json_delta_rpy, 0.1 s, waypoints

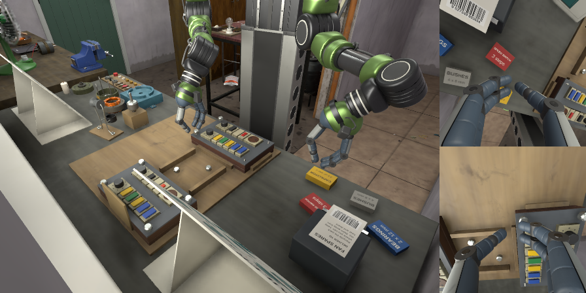R 376 -40 92, 0 0 -100, -99 15 0, 19, tips 0 -19 145, 12 18 146, -12 18 146. L 370 376 130, 18 -16 -97, 19 -96 20, 5, tips 0 12 146, 12 -10 147, -12 -10 147. Base. Camera 941 479 558, -66 -48 -59, -57 82 -3

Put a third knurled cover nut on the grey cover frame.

{"right": {"position": {"x": 79.5, "y": 22.9, "z": 7.0}, "rotation": {"roll": 0.0, "pitch": -0.1, "yaw": -5.0}, "grip": 0.16, "thumb": {"thumb_x": 0.0, "thumb_y": -0.6, "thumb_z": 0.0}, "index": {"index_x": 0.0, "index_y": 0.8, "index_z": 0.0}, "middle": {"middle_x": 0.0, "middle_y": 0.7, "middle_z": -0.1}}, "left": {"position": {"x": 0.5, "y": -0.1, "z": -0.8}, "rotation": {"roll": 0.1, "pitch": 0.1, "yaw": -0.2}, "thumb": {"thumb_x": 0.0, "thumb_y": -0.1, "thumb_z": 0.0}, "index": {"index_x": 0.0, "index_y": -0.4, "index_z": 0.1}, "middle": {"middle_x": 0.0, "middle_y": 0.0, "middle_z": -0.8}}, "base": {"forward": 0.5, "left": 0.0, "turn_left": 0.0}}
